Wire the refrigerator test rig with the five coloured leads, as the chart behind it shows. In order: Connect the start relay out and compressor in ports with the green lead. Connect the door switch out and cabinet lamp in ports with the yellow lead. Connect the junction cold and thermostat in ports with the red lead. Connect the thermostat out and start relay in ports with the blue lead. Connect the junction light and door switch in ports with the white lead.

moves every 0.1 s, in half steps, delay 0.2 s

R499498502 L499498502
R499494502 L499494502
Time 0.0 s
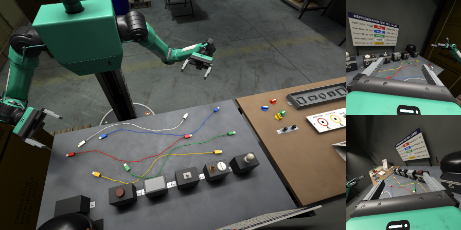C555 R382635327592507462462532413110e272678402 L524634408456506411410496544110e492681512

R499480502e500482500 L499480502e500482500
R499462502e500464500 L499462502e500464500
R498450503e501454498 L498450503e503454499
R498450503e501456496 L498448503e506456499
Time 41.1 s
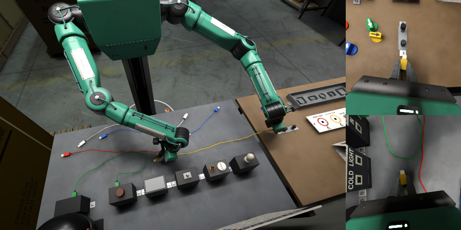C555 R478703324449585487475500597017e422627359 L644697364550587503506500400017e593624450

R509428498500470500500 L468456488500526500500
R513446499500464500500 L453468482500532500500
R517470496500462500500 L444482478500536500500
R520490495500462500500 L438494474500536500500
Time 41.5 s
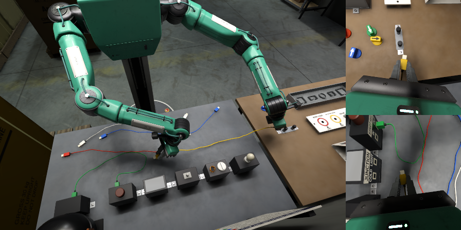C555 R480688324453585478459500591017e417619354 L639688362550587495491500400017e595620455

R522498495500462500500 L437498472500534500500
R522498495500460500500 L434498473500534502500
R520500495500460500500 L434498473500534502500
R520498495500462500500 L436498474500534500500
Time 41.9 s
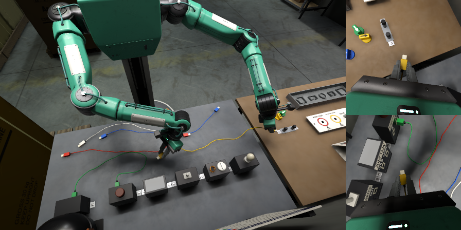C555 R485686322460585466435500576017e417616353 L626687356547587483465500406017e596620457

R520498495500462500500e499484496 L434498473500534500500e499498494
R522498495500462500500 L434498473500536500500
R522498495500462500500 L436498474500536500500
R519498497500462498500 L436498474500534502500
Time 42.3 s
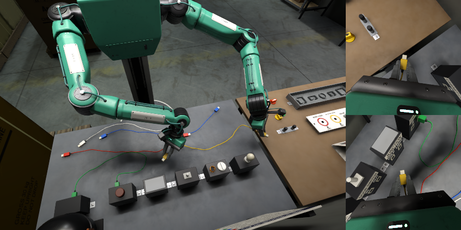C555 R490686321472585456415500553017e416613352 L612687350541587471442500418017e596619457

R520498495500460498500 L434498473500534500500
R522498495500462500500 L434498473500534500500
R522498495500462500500 L434498473500534500500
R521498497500462500500 L436500474500534502500
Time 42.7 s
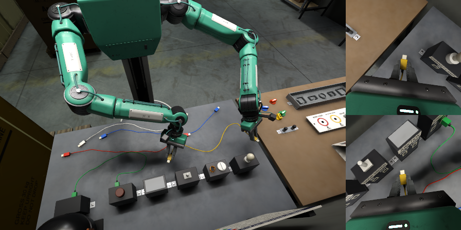C555 R495686319486585450404500527017e414612350 L598687344532587462423501436017e595620455

R520506495500462500500 L439508472500534500500
R519516490500460500500 L445516472500534500500
R516528485500462498500 L457526473500534500500
R512534484500468498500 L471532474500530500500
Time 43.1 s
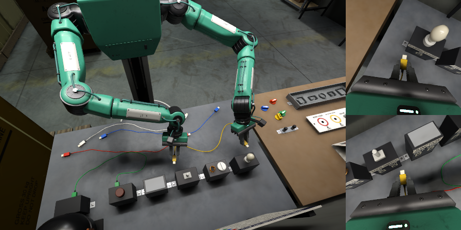C555 R500687318500585448400500499017e412611349 L586689338521587455409500458017e594622451

R507530489498478500500 L486530482500520500500
R501520494498488500500 L494522490500510502500
R499508498
L498500501
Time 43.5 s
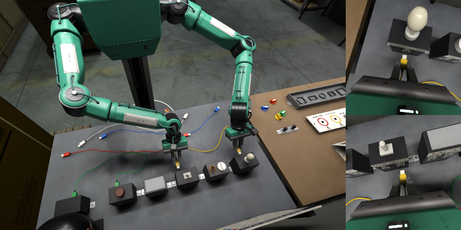C555 R502694315512585449402500478017e410614350 L581696333512587452403500475017e592625448

R498498501 L498496501499500498500
hold
L498498501500500500500
hold
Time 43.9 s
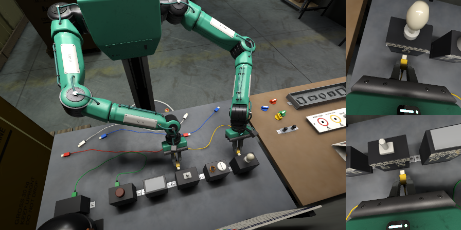C555 R502695314512585449403500477017e410614350 L581697333512587451403500476017e592625448

hold
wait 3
L496496501
hold
L498496501
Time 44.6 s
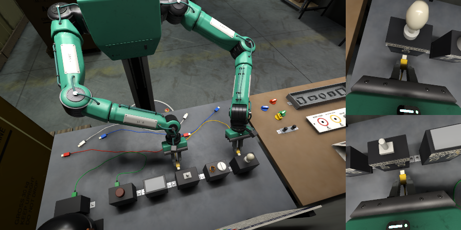C555 R502695314512585449403500477017e410614350 L581697333512587452403500476017e592625448

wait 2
R499498496 L498496500
R500498490500502500500 L499494496
R501498486 L500494492
R501498486 L500496490
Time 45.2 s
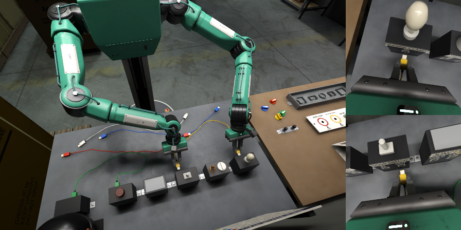C555 R503695313512585449403500477017e411614350 L581696332512587452403500476017e591625447

R501498486 L500496490
R501498488 L500496490
R501498486 L501496486
R502498482498500500500e516496504 L502496482498500500500
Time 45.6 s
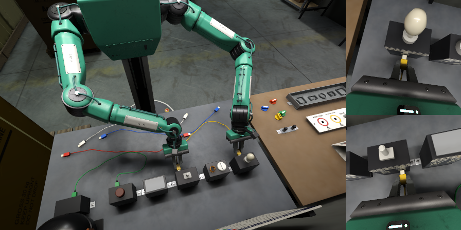C555 R503695310511585449402500478017e412614350 L581696330512587452403500476017e591626445

R504498476496500499500 L503498478496500499500
R505498472494500499500 L506498475494500499500
R505498470 L507498473492500498500
R505498470493500496500 L507498473492500498500
